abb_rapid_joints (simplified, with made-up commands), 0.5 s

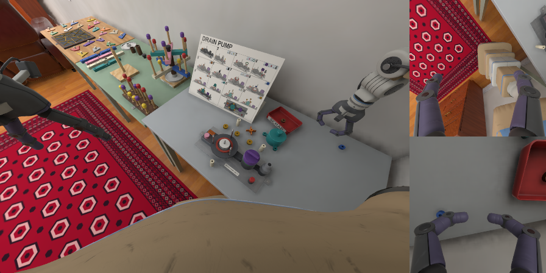R joints 104 66 -128 68 -69 13 71, 337 -614 62, 0 0 -100, 92 39 0, 30, tips 0 -24 130, 0 23 130. L joints 151 39 -122 130 -67 41 -94, 268 239 310, 0 0 -100, 0 -100 0, 126, tips 0 75 146, 0 -74 147. Torso joints 569. Base. Camera 67 -43 567, 53 -6 -84, -15 -99 -2
T_ROB_R: MoveAbsJ [103.9,65.5,-127.8,68.2,-68.8,13.3,70.6], v10, fine, tool0;
T_ROB_R: g_MoveTo 30.3;
T_ROB_R: Set_thumb [0.0,-23.5,129.8];
T_ROB_R: Set_index [0.0,23.3,130.2];
T_ROB_L: MoveAbsJ [151.0,39.5,-122.0,130.2,-67.4,41.1,-94.0], v10, fine, tool0;
T_ROB_L: g_MoveTo 126.1;
T_ROB_L: Set_thumb [0.0,74.6,146.0];
T_ROB_L: Set_index [0.0,-74.1,146.5];
Set_torso [568.9];
Set_base [0.0,0.0,0.0];

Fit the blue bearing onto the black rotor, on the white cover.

T_ROB_R: MoveAbsJ [99.8,66.9,-123.6,66.5,-69.0,11.7,68.1], v40, fine, tool0;
T_ROB_R: g_MoveTo 30.4;
T_ROB_R: Set_thumb [0.0,-23.8,129.7];
T_ROB_R: Set_index [0.0,23.6,130.1];
T_ROB_L: MoveAbsJ [151.1,39.5,-122.1,130.1,-67.5,41.0,-94.1], v10, fine, tool0;
Set_base [0.0,-0.1,0.0];
